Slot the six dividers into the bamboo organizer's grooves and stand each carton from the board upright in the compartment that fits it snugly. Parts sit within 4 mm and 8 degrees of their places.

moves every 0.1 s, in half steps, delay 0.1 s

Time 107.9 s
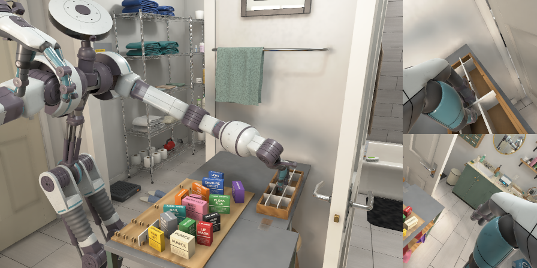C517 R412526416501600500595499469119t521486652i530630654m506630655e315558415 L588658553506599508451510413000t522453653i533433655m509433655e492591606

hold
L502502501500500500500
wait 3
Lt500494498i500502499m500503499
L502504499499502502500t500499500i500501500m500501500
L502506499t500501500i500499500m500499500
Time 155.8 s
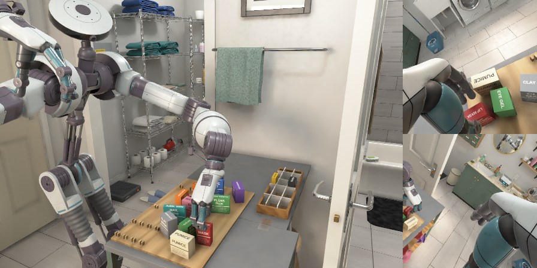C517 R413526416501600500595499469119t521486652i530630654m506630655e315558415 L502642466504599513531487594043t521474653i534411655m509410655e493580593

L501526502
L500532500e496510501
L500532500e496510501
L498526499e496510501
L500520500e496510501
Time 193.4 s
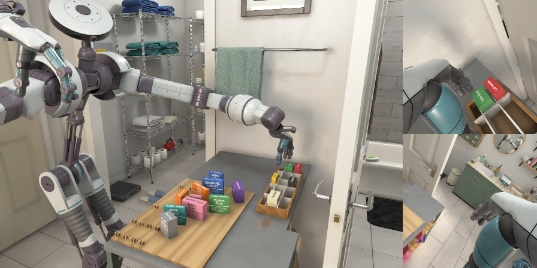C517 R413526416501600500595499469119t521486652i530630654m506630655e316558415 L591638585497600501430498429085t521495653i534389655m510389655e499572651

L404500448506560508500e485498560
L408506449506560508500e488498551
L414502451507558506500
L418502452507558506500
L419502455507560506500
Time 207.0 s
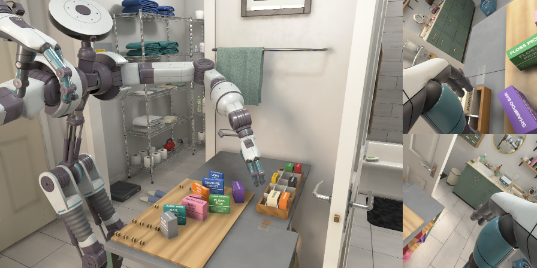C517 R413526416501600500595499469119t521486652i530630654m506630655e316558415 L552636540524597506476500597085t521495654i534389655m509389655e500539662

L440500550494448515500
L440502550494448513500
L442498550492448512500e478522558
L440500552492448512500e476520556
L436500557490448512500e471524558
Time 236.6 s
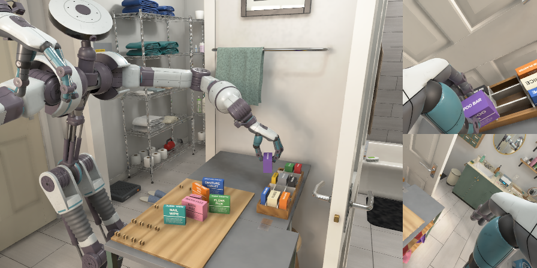C517 R413526416501600500595499469119t521486652i530630654m506630655e315558415 L581626567511599501406510532033t522468653i533415654m509415654e496551674

L595508560498524491500e492498521
L589506554498520491500
L569510542500514494500
L542520526
L518518509499502498500
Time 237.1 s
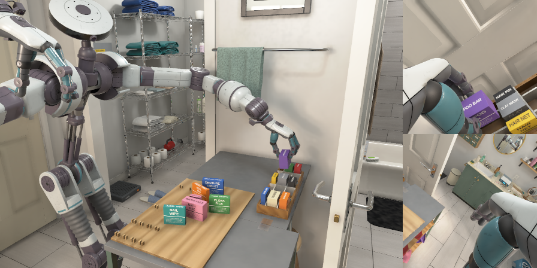C517 R413526416501600500595499469119t521486652i530630654m506630655e315558415 L598629578515599500411514543033t522468653i533415654m509415654e495551676

L506510502
hold
L499500502
hold
hold
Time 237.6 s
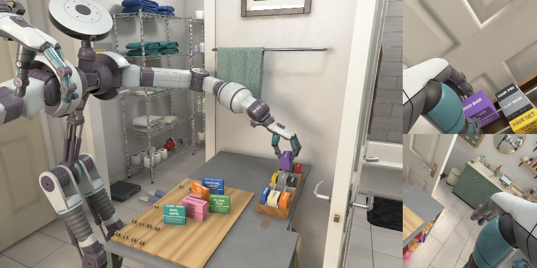C517 R413526416501600500595499469119t521486652i530630654m506630655e315558415 L599630578516599499411515543033t522468653i533415654m509415654e495552676

hold
hold
hold
L499506498501502498500
L499514498503502497500
L498526499
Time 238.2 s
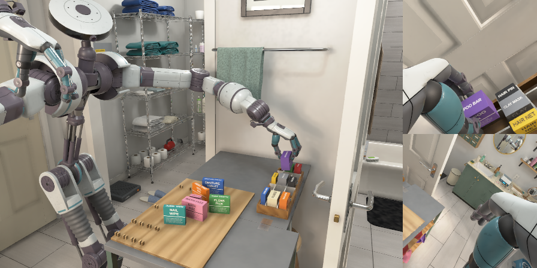C517 R413526416501600500595499469119t521486652i530630654m506630655e315558415 L598631578517599499412516544033t522468653i533415654m509415654e495553676

L500532500
L500538500
L501536498e502514492
L500528500e502508494
L498518499
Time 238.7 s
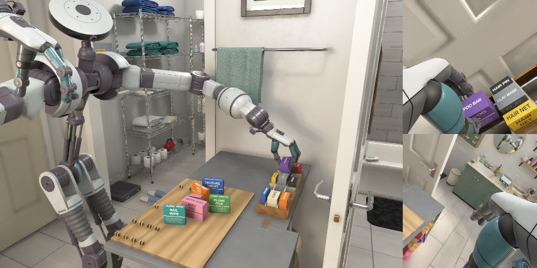C517 R413526416501600500595499469119t521486652i530630654m506630655e316558415 L599640577518598500412516544033t522468653i533415654m509415654e495557674

L494510498
L492506498
L492506500
L498506501
L502512501498500506500
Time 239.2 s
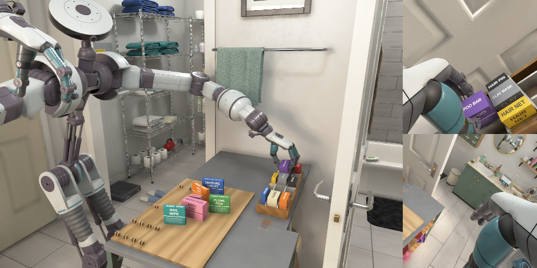C517 R413526416501600500595499469119t521486652i530630654m506630655e316558415 L597642577518598500412516544033t522468653i533415654m509415654e495558674

L508518500499500512500
L515530500500500516500
L516542500500500521500
L515540500499500518500e513506462
L510526501499500512500t500485496
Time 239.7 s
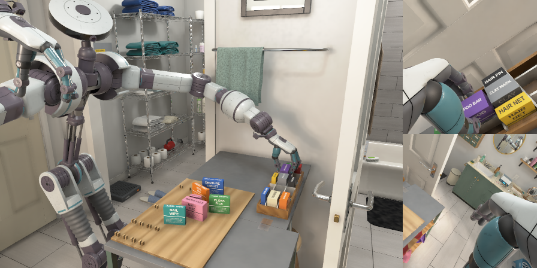C517 R413526416501600500595499469119t521486652i530630654m506630655e316558415 L599649577505600500410504544033t522468653i533415654m509415654e497559666

L506510500
hold
hold
hold
hold
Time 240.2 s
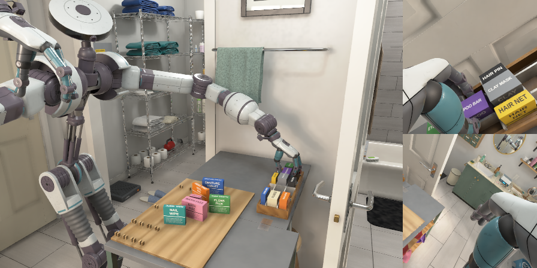C517 R413526416501600500595499469119t521486652i530630654m506630655e316558415 L600652577502600499410502544033t521469652i533415654m509415654e498560665

hold
L499502502
hold
hold
hold
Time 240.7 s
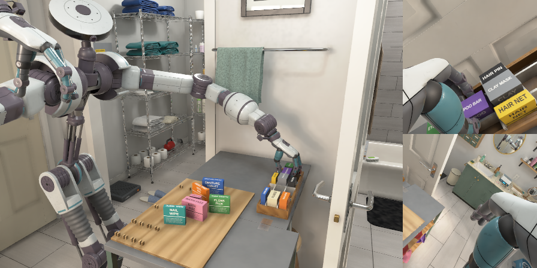C517 R413526416501600500595499469119t521486652i530630654m506630655e316558415 L600652577502600499410502544033t521469652i533415654m509415654e498560665

L502502501
Lt500492499i500504499m500504499
Lt500499500i500500501m500500501
Lt500501500i500499500m500499500
Lm500499500
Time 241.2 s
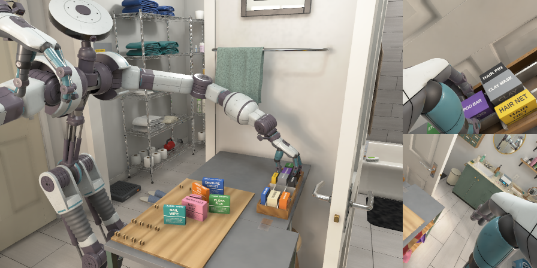C517 R413526416501600500595499469119t521486652i530630654m506630655e316558415 L601652578502600499410502544036t521471653i533414655m509414654e498560665

L500504500i500499500m500499500
Lt500500499i500498500m500498500
Lt500503500i500496500m500495500
Lt500504500m500494501
Lt500503500m500494501
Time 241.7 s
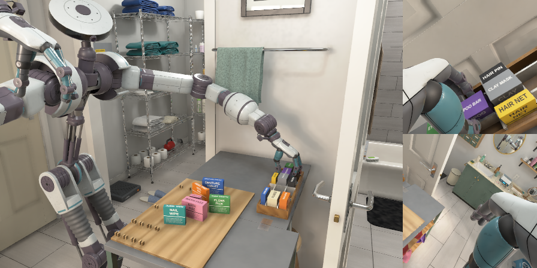C517 R413526416501600500595499469119t521486652i530630654m506630655e316558415 L600652578502600499410502544041t521473653i533411654m509412653e498560665

Lt500501500
L500490500i500499500m500499500
L500474500m500501500
L498452499t500501500i500499500
L495430496
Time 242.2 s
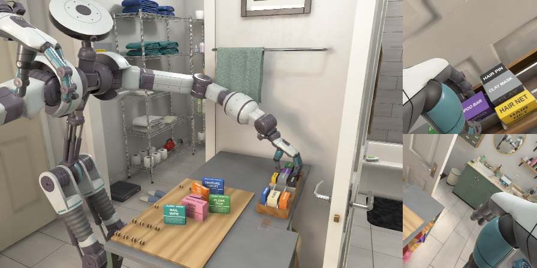C517 R413526416501600500595499469119t521486652i530630654m506630655e316558415 L600647578502600499410502544046t521475653i533409654m509408654e498558666

L476428483499508502500e499460518
L445446458501518502500e498464516
L419474440503528505500e499480510
L409492431503536505500e498492506
L409498431503540505500e500496500
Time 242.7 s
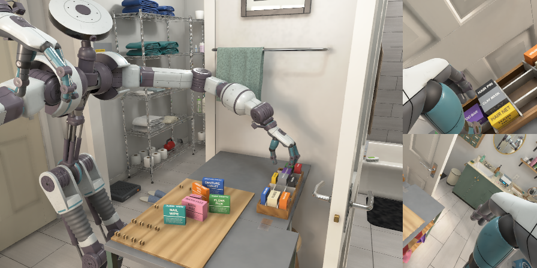C517 R413526416501600500595499469119t521486652i530630654m506630655e316558415 L588636569500600500417500556047t521476653i533409654m509408654e497551670

L407498431503542505500e502496492
L407502432504544507500e506500487
L407500431504548507500e508502479
L408502429505550505500e509506474
L408498427503550505500e509504469
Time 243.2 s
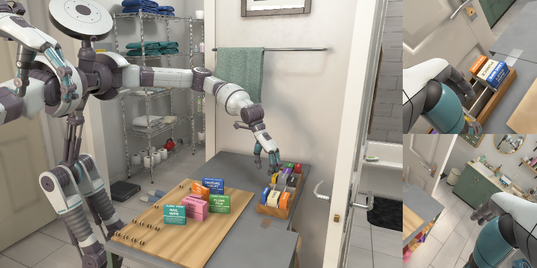C517 R413525416501600500595499469119t521486652i530630654m506630655e316558415 L563636549498600505449495586047t521476653i533409654m509409654e499551667

L406502428505548505500
L405500430505548505500
L406500428505548504500
L407502431505546504500e513506447
L405504430505542504500e512502443
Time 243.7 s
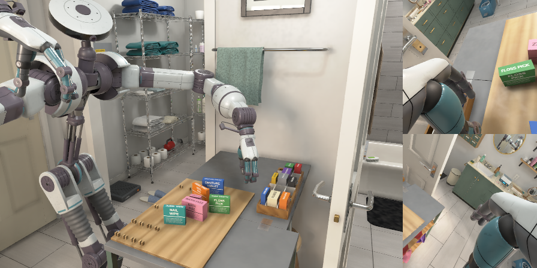C517 R413526416501600500595499469119t521486652i530630654m506630655e315558415 L541636533499600510484490598047t521476653i533409654m509409654e501553656

L407506431503538503500e510506441
L411512434504534501500e508512440
L421520441504528501500e507514444
L441524457502518501500
L469528477
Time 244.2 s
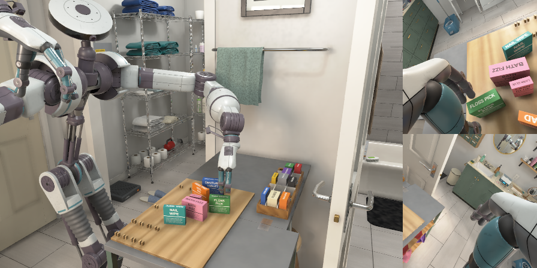C517 R413526416501600500595499469119t521486652i530630654m506630655e315558415 L518639516502599513515486598047t521476653i533409654m509409654e504555642

L490522493
L498512499
hold
hold
hold
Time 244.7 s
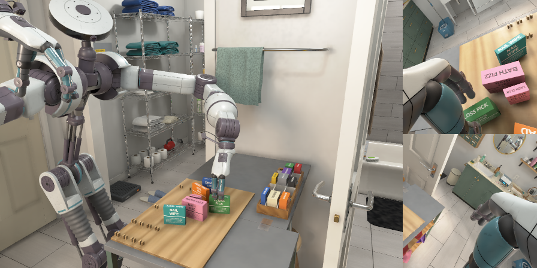C517 R413525416501600500595499469119t521486652i530630654m506630655e316558415 L517642515502599513515487598047t521476653i533409654m509409654e504557641

L500506500
L501514498t501497500i500501500m500501500
L498528499t501500500
L500536500t501499500
L500530500t500496500i500502500m500502500
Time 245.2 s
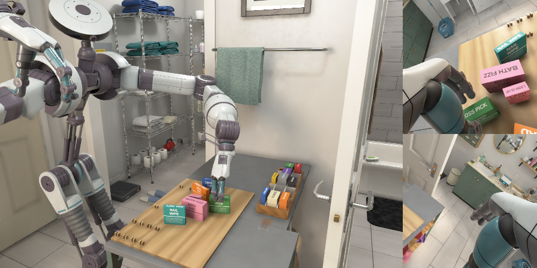C517 R413526416501600500595499469119t521486652i530630654m506630655e315558415 L517647515502599513515487598045t522475653i533409654m509409654e503560640

L501518498500502500500t500501500i500499500m500499500e500504494
L500508500t500498500i500501500m500501500
L500504500t500501500
Li500501500m500501500
hold
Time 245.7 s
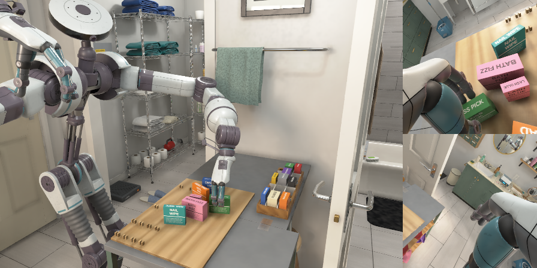C517 R413526416501600500595499469119t521486652i530630654m506630655e315558415 L517650515502599513516487598042t522473653i533411654m509411654e503561639

Li500501500m500501500
Lt500497500i500504500m500504500
Li500504500
Lt500497500i500504500m500504500
Lt500497500i500504500m500504500
Li500504500m500504500
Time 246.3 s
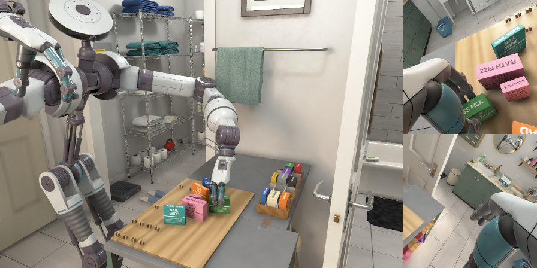C517 R413526416501600500595499469119t521486652i530630654m506630655e315558415 L517650515502599513516487598034t522470653i533416654m509416654e503561639

Lt500497500i500505500m500504500
Lt500497500i500504500m500504500
Lt500497500i500505500m500504500
Lt500501500i500501500m500499500
Lt500495499i500503499m500502499
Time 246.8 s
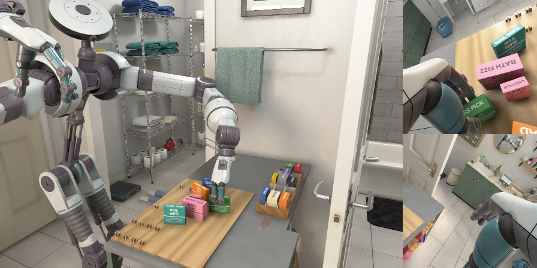C517 R413526416501600500595499469119t521486652i530630654m506630655e315558415 L517650515502599513516487598028t522469653i534421655m509420654e503561639

Lt501487497i499505498m500505498
L500498500t501482496i499508497m499507497
L500484500
L500468500i499509498m499508498
L502442501
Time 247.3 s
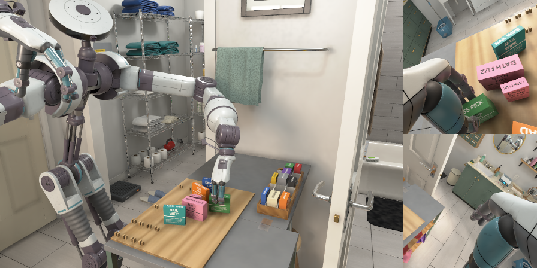C517 R413526416501600500595499469119t521486652i530630654m506630655e316558415 L517647515502599513516487598024t521466653i534421654m509421654e503560640

L505422504500498500500m500508497e504458514
L531414517500492500500e504450524
L557426535500484500500e501456534
L578448549500474500500e497470541
L591466554501470498500e496476543
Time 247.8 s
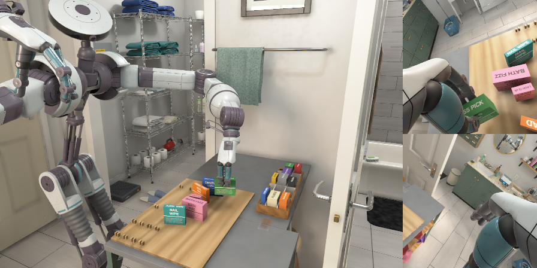C517 R413526416501600500595499469119t521486652i530630654m506630655e315558415 L529628522501599513503487599024t521466653i534422655m509421654e504549647

L593480555501466498500e496482538
L591490554501464498500e495486534
L585490551501464498500e494486529
L582496550501464496500e495488524
L578502549501464496500e497492518
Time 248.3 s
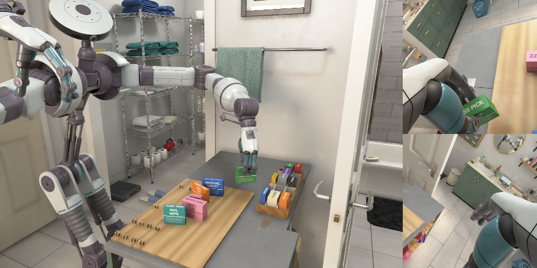C517 R413526416501600500595499469119t521486652i530630654m506630655e315558415 L549626534498599513475487596024t521466653i534422655m509422654e502546655

L578500547501464496500e498492516
L579498545501466496500e497490510
L577502544503466497500e498492506
L576498546503464497500e499492504
L576500546503464497500e499494502
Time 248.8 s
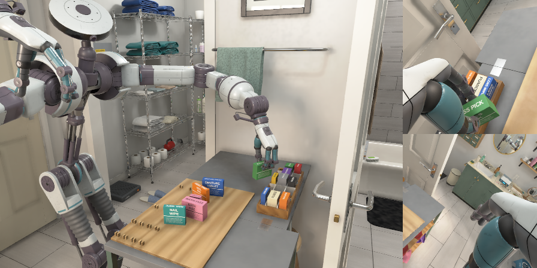C517 R413526416501600500595499469119t521486652i530630654m506630655e315558415 L571626548494599514444486581024t521466653i534422655m509422654e502544657

L578500547501464496500e501494498
L580500547501464496500e502494492
L584502550503466497500e503498488
L587500551503466497500e505500481
L591502552503466497500e505502474
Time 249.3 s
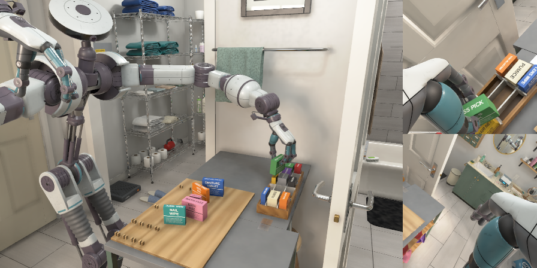C517 R413526416501600500595499469119t521486652i530630654m506630655e316558415 L592626561492599513421486560024t521466653i534422655m509422654e502544655

L593500555503466497500e505504468
L585506553503472497500e506510464
L573512543503478497500e506514464
L550516529501486498500e504514472
L527518514501494498500
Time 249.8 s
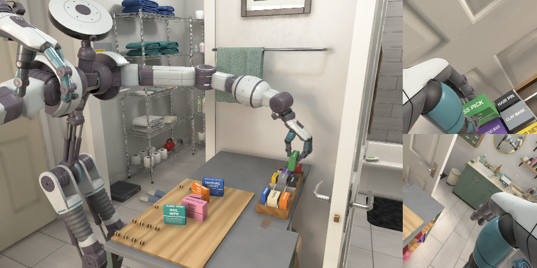C517 R413526416501600500595499469119t521486652i530630654m506630655e315558415 L609628572489599512411485543024t521466653i534422655m509422654e504546646

L511510505t503484496
hold
L498502499
hold
hold
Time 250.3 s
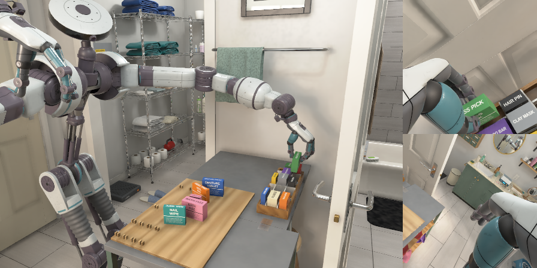C517 R413526416501600500595499469119t521486652i530630654m506630655e315558415 L611629572490599512411486543024t522466653i534422655m509422654e504547646

L501504498499500496500
L499508498498500493500
L498508499496500491500
L498510499496500491500
L500518500496500493500
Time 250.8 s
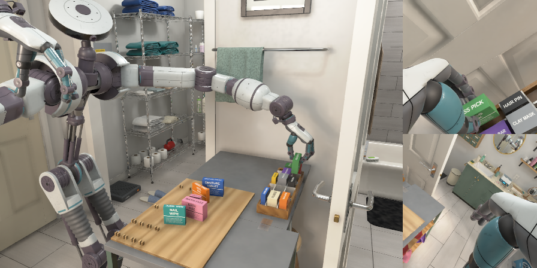C517 R413526416501600500595499469119t521486652i530630654m506630655e315558415 L611631572496599510410492543024t522466653i534422655m509422654e503548649

L498532499
L500538500
L501534498
L501526498
L500518500
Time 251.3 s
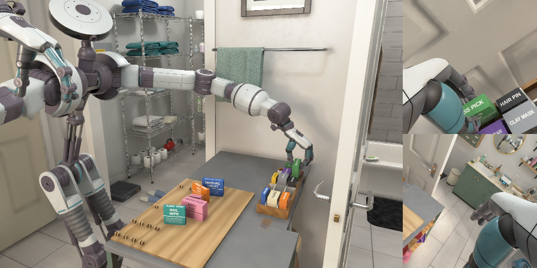C517 R413526416501600500595499469119t521486652i530630654m506630655e315558415 L611639571497600509410494543024t522466653i534422655m509422654e503552648

L498508499
L495506496
L495506496
L496508499e501496498
L497510503498500501500
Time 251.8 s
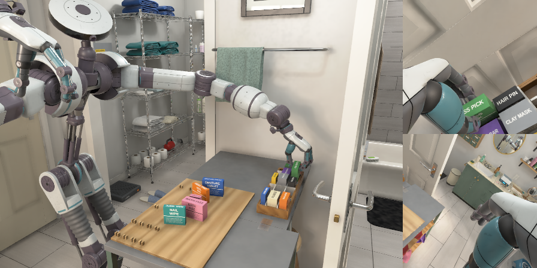C517 R413526416501600500595499469119t521486652i530630654m506630655e315558415 L610641571497600509410494543024t522466653i534422655m509422654e503553648

L500514506495500503500
L504524509492500506500
L508528508488500505500
L507518506491500504500
L503508505t501484496m500506498
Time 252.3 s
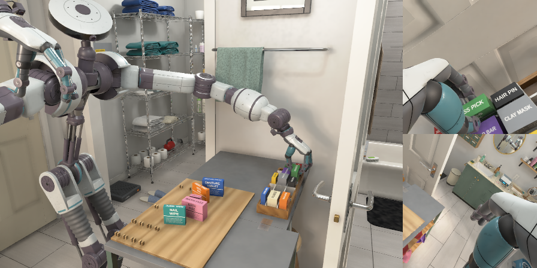C517 R413526416501600500595499469119t521486652i530630654m506630655e315558415 L611646573494600502410493543024t522466653i534422655m509422654e502558648

hold
hold
Lt501488497i499507498m499505498
Lt501496499i500502499m500502499
Lt501500500i500499500m500500499
